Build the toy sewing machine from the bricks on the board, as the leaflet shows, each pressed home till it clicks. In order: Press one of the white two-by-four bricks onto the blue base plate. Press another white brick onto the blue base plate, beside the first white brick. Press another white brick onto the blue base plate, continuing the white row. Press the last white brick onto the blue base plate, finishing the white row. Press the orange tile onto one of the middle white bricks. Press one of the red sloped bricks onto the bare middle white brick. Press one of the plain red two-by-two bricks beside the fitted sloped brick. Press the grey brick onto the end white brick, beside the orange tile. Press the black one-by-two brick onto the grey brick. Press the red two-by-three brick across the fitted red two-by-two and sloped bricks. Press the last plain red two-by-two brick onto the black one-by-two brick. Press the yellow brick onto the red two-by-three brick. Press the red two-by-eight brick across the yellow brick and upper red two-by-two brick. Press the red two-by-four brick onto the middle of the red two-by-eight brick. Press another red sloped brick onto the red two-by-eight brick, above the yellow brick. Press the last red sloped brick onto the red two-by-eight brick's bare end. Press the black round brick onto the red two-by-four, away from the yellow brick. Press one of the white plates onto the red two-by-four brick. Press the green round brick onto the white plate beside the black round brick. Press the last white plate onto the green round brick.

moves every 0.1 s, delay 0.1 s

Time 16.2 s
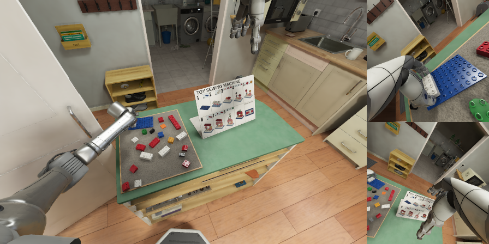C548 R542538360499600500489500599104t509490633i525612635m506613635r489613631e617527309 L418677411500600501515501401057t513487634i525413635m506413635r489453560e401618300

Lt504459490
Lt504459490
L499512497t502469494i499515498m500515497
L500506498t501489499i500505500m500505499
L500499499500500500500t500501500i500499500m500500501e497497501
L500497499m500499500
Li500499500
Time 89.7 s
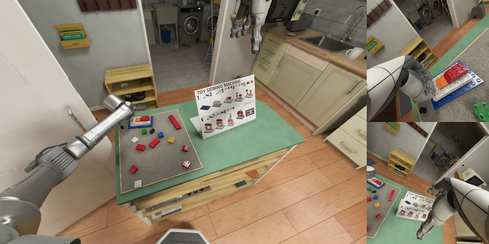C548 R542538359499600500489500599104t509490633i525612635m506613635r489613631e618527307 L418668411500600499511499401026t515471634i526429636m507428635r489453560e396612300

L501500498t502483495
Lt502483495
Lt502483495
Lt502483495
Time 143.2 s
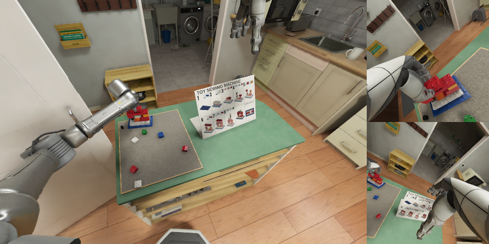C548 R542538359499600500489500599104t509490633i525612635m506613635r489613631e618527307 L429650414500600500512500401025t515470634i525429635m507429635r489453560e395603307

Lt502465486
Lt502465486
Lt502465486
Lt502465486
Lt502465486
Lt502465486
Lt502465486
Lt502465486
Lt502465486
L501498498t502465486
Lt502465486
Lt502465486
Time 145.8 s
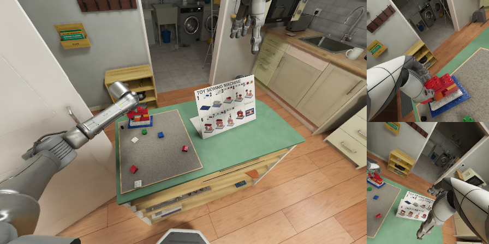C548 R542538359499600500489500599104t509490633i525612635m506613635r489613631e618527307 L429651414501600501513500401025t515470634i525429635m507429635r489453560e395604306

L500509498t501465486i498518494
L500512498t501465486
L499515498t501465486
L499517498t504465486
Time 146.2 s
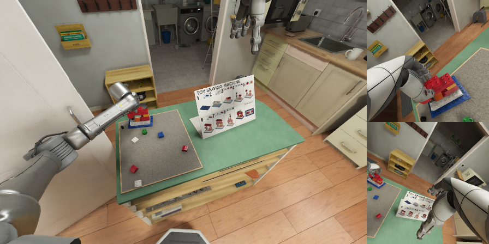C548 R542538359499600500489500599104t509490633i525612635m506613635r489613631e618527308 L429652415501600502513501401025t515470634i526429635m507429634r489453560e396605307

L499516498t504465486
Lt504465486
L499515497t504465486
Lt504465486
Lt504464486
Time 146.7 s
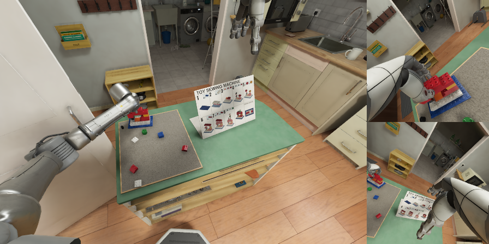C548 R542538360499600500489500599104t509490633i525612635m506613635r489613631e617527308 L428653415501600502513502401025t515471634i526430635m507430634r489453560e396605308

L500510498t502481495i498509498m499508498
L500502499500500500500t500499500i500500501m500501500e498498501
L500498499t500501500i500499500m500499500e498497501
L500498499
Lt500499500i500499500m500499500
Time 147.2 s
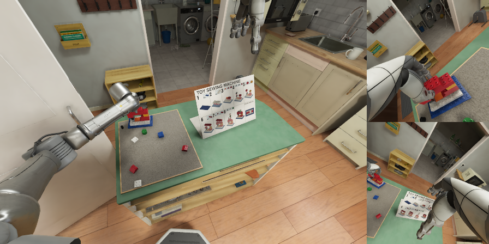C548 R542538360499600500489500599104t509490633i525612635m506613635r489613631e618527307 L429653415500600502513502401029t515474634i526429636m507429634r489453560e395604307

L501497497t500500499i500499500m500499500
L501492497t499504500i500495500m500495500
L501484497500501500500t499508500i500491500m500490501r500502505
L501477492500506500500t498510500i500489500m500488501r500503507
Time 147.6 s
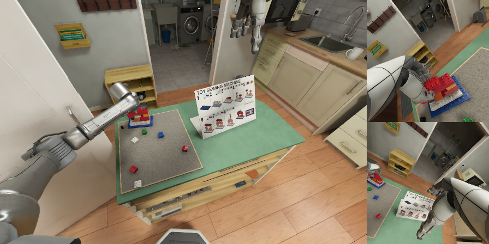C548 R542538359499600500489500599104t509490633i525612635m506613635r489613631e618527307 L429652414500600502513502401032t515474633i526426635m507426634r489453560e395604306

L501476484500512500500t499506500m500492501r500503507
L501480475500518500500r500501506
L502487468500524499500
L503495463499528499500r500500503
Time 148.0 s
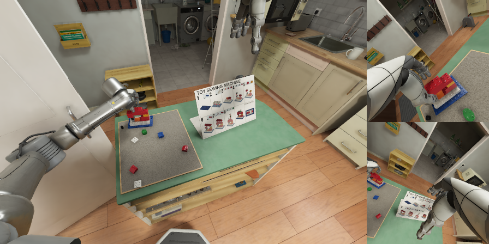C548 R542538359499600500489500599104t509490633i525612635m506613635r489613631e618527306 L429643408500600502497502400052t513483634i526416635m507415635r489457568e387601303

L503501460499530500500
L504505460499531500500
L504507460499531499500
L504508460499531499500
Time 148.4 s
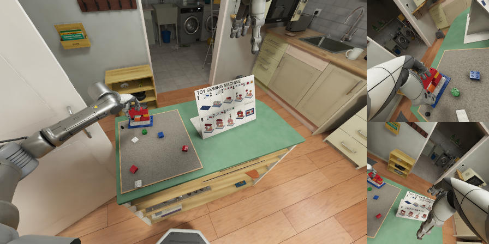C548 R542538359499600500489500599104t509490633i525612635m506613635r489613631e618527307 L431643395500600502462502407052t513483634i526415635m507415635r489457571e374596294

L504509460499531500500
L504510460499531500500
L504511460499530499500
L503512460499530499500
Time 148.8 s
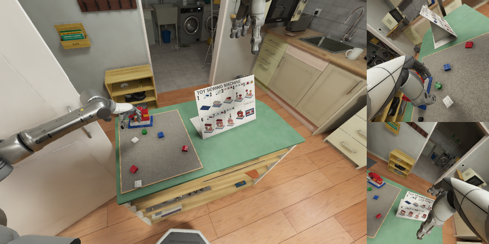C548 R542538359499600500489500599104t509490633i525612635m506613635r489613631e618527307 L432647377500600501423501436052t513483634i526415635m507415635r489457571e366589287

L504513460499531500500
L504514460499531500500
L504515460499530500500
L504516460499530500500
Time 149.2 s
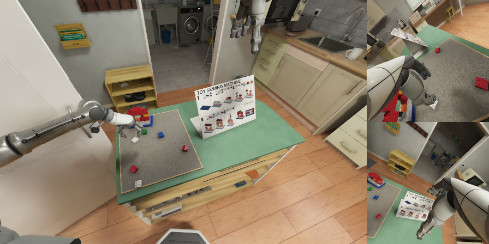C548 R542538359499600500489500599104t509490633i525612635m506613635r489613631e618527307 L434653361501600500403501475052t513483634i526415635m507415635r489457571e363587284

L505517460499531500500
L505519459499531500500
L504521460499531500500
L504522462499529500500e506508505
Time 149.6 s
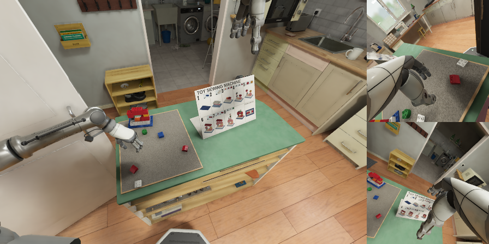C548 R542538359499600500489500599104t509490633i525612635m506613635r489613631e618527307 L435660345500600500402500518052t513483634i526415635m507415635r489457571e363588283

L504522467500525501500
L503520475500519501500
L502517483499512500500
L501511491499506500500
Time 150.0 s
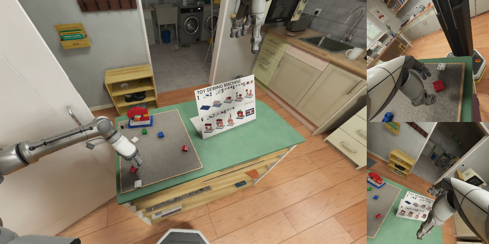C548 R542538359499600500489500599104t509490633i525612635m506613635r489613631e618527307 L436669332500600500414500551052t513483634i526415635m507415635r489457571e364591283

L501505496
hold
hold
hold
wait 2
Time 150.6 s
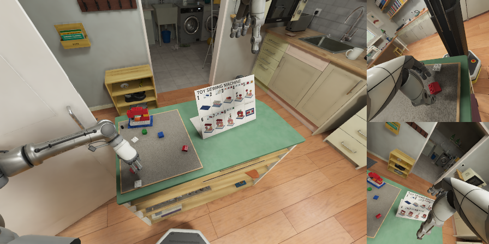C548 R542538359499600500489500599104t509490633i525612635m506613635r489613631e618527307 L436672330500600499417500555052t513483634i526415635m507415635r489457571e365593284

hold
L501510499501501500500t501497500i500504500m499504500
L500520499t501493500i500507500m499507500
L500519498t502490500i500510500m500510500
L501510498t502489500i500511500m500511500
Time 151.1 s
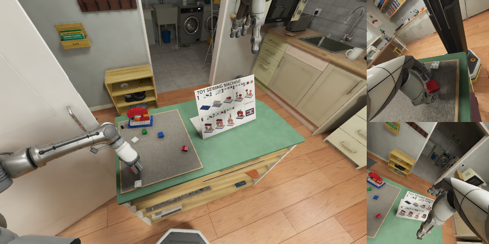C548 R542538359499600500489500599104t509490633i525612635m506613635r489613631e618527307 L436677330500600500417500556043t514479634i526420635m506420635r489457571e367595284

L501503498t502490500i500511500m500511500
L500500499t501491501i500505500m500505500
Lt500497499i499503499m500502499
Lt501485495i498507497m500507496r500500498
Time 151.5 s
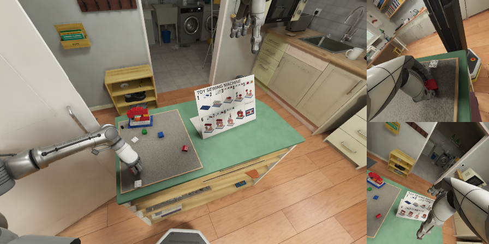C548 R542538359499600500489500599104t509490633i525612635m506613635r489613631e618527307 L436679330500600500417500556028t515472635i526428636m507428636r489457571e367597283

Lt502474490i498514495m499513494r500500497
L501498500t503471489i498514495m499514494r500500497
L501492503500497500500t503470490i498516496m499515495r500500497
L501484508500493500500t503471490r500500497
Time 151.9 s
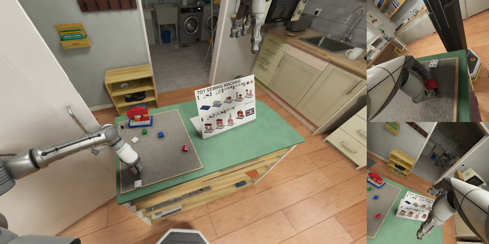C548 R542538359499600500489500599104t509490633i525612635m506613635r489613631e618527307 L436679330500600500417500556026t515471633i526429635m506429635r489457568e368597283

L501477517500486500500t503471490i498516495r500500497
L502473526500479500500t503470489m500514494r500499497
L503473533500474500500t503470490r500499497
L503473537500471500500t503470489i498515495r500499497
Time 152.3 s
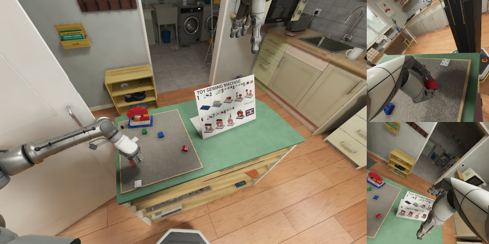C548 R542538359499600500489500599104t509490633i525612635m506613635r489613631e618527307 L437669339500600500406500535026t515471634i526430635m507429635r489456564e366594284

L502475538501470500500t503470489r500499497
L502477539501469500500t503470489
L503478538501469500500t503470489r500499498
L503479538501470500500t503470489r500498499
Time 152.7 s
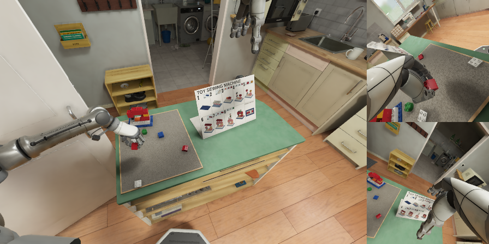C548 R542538359499600500489500599104t509490633i525612635m506613635r489613631e618527307 L438660355500600499400500492025t515471634i526430635m507429635r489455561e365591285

L503481538501470500500t503470489
L503482539501469500500t503470489
L503482539501469500500t503470489
L503483538501470501500t503470489
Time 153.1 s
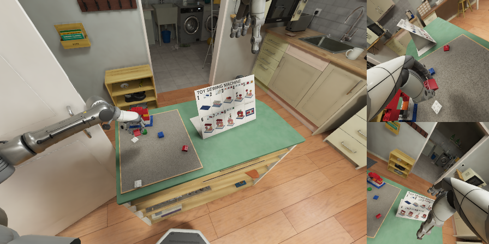C548 R542538359500600500489500599104t509490633i525612635m506613635r489613631e618527307 L439653370500600499410500456025t515471634i526430635m507429635r489453560e367591288

L503484538501470501500t503470489
L503485538501469501500t503470489
L503487538501469501500t503470489
L504488538501469501500t503470489
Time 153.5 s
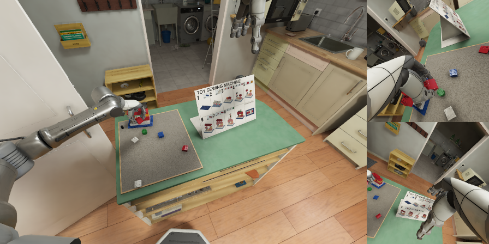C548 R542538359500600500489500599104t509490633i525612635m506613635r489613631e618527307 L440646388500600498442499418025t515471634i526430635m507429635r489453560e374595294

L503490538501469501500t503470489
L503491538501470501500t503470489
L503496537501471501500t503470489
L503502534501472502500t503470489
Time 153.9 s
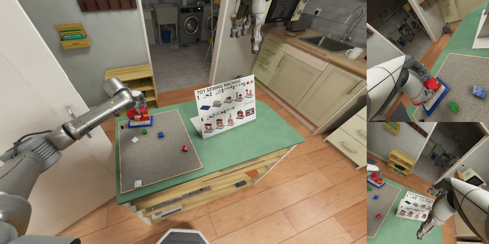C548 R542538359500600500489500599104t509490633i525612635m506613635r489613631e618527307 L441642404501600498482499402025t515471634i526430635m507429635r489453560e386600303

L503512526501478502500t503470489
L503519518501485502500t503470489
L501520509501491501500t503470489
L500516503t503470489
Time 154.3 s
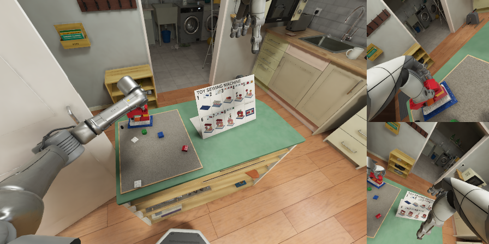C548 R542538359499600500489500599104t509490633i525612635m506613635r489613631e617527307 L441647414501600499510498401025t515471634i526430635m507429635r489453560e400603310

L499510499t503470489
Lt503470489
Lt503470489
Lt503470489
Lt503470489
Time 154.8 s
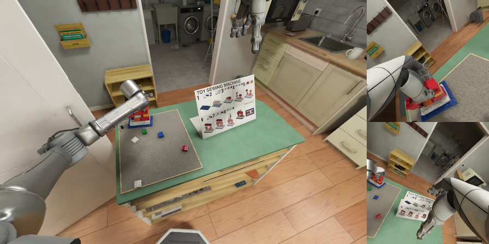C548 R542538359499600500489500599104t509490633i525612635m506613635r489613631e618527307 L441651415500600499512499401025t515471634i526430635m507429635r489453560e403605311

Lt503470489
Lt503470489
Lt503470489
Lt503470489
Lt503470489
Lt503470489
L498501499500499500500t503470489
L496502499501499499500t503470489e501499501
L497503500501499499500t503470489e501498502
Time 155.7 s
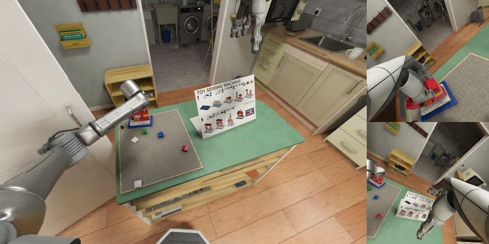C548 R542538359499600500489500599104t509490633i525612635m506613635r489613631e618527307 L441652415500600499513499401025t515471634i526430635m507429635r489453560e403605311

Lt503470489
L499501499t503470489
L498500499t503470489
Lt503470489
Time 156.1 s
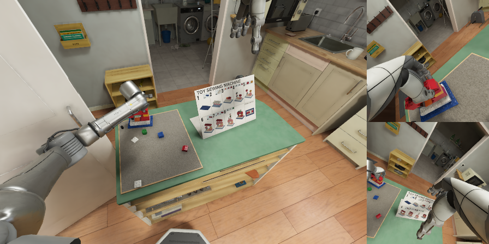C548 R542538359499600500489500599104t509490633i525612635m506613635r489613631e618527307 L440652416501600500513500401025t515471634i526430635m507429635r489453560e402605310

L500500500t503470489
L500500500t503470489
L499501499t503470489
L499504498t503470489
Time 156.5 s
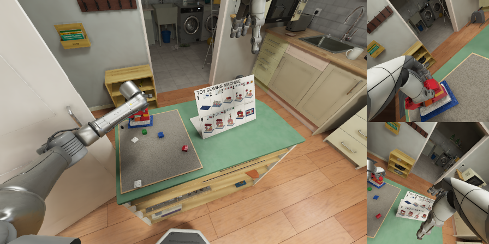C548 R542538359499600500489500599104t509490633i525612635m506613635r489613631e618527307 L440653416501600500513500401025t515471634i526430635m507429635r489453560e402605311

L500507498t503470489
L500509498t503470489
L500511498t503471489
L499512497t503470490i498514496
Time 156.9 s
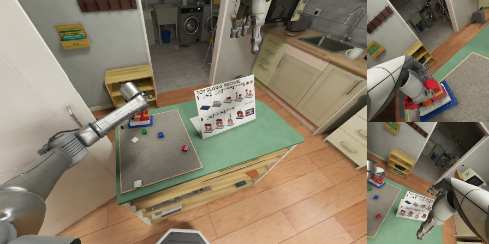C548 R542538359499600500489500599104t509490633i525612635m506613635r489613631e618527307 L440654416501600501513501401025t515471634i526430635m507430635r489453560e403605311

L499514497t503470490
Lt503471490i497515495
Lt503471490
Lt503471490
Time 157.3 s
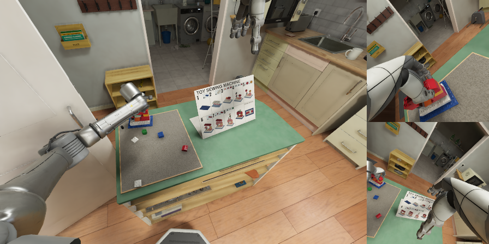C548 R542538360499600500489500599104t509490633i525612635m506613635r489613631e617527308 L440654417501600501513501401025t515471633i526430635m507430634r489453560e403606311

L499513497t503470490
L499511497t502477494i499511497m499510497
L499505498t501492498i500504499m500504499
L500499499t500501500i500499500m501500500
L500498499500500500500m500499500
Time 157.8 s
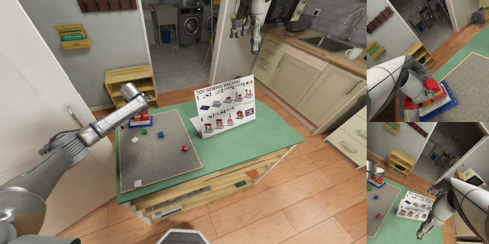C548 R542538360499600500489500599104t509490633i525612635m506613635r489613631e617527308 L440654417501600501513501401026t515472634i526430635m507430634r489453560e403606311

Li500499500
L500497498t500499500i500499500m500499500
L501495498t500502500i500497500m500497500
L502487497t499506500i500492500m500492500r500502503
